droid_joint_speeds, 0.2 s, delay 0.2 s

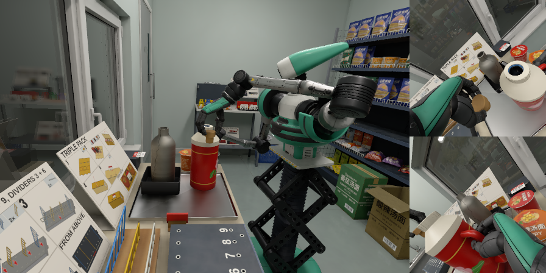R joints -2 17 -7 121 68 -40 39, 466 -45 159, 12 98 -13, 99 -12 0, 4, tips 15 38 124, 21 57 126, 4 56 125, -13 57 122, -27 59 109. L joints 136 57 -114 115 89 -63 43, 491 162 294, 0 1 -100, -96 28 0, 35, tips 15 -23 124, 21 -73 126, 4 -73 125, -12 -67 121, -28 -68 109. Torso joints 281. Base. Camera 702 979 519, -22 -93 -28, -98 21 6

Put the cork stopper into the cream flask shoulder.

[0.01, 0.00, 0.00, 0.00, -0.01, -0.01, 0.01, 0.96, 0.000, 0.000, 0.000, 0.000, 0.000, 0.000, 0.000, 0.000, 0.000, 0.000, 0.000, 0.000, 0.000, 0.000, 0.000, 0.17, -0.65, 0.16, -0.29, 0.22, -0.23, 0.54, 0.80, 0.000, 0.018, 0.005, 0.000, -0.005, 0.000, 0.000, 0.000, 0.000, 0.000, 0.000, 0.000, 0.000, 0.000, 0.000, -0.003, 0.000, 0.000, 0.00]
